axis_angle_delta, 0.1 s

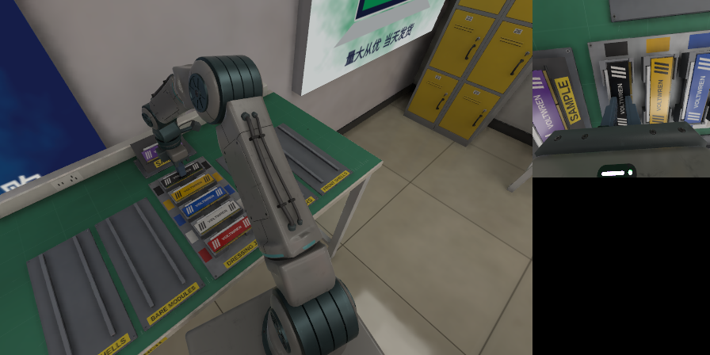R 640 110 38, 0 0 -100, -97 -24 0, 14. Base. Camera -7 116 674, 59 -29 -76, -44 -90 0

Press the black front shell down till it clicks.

position: 0.0 0.0 -0.2
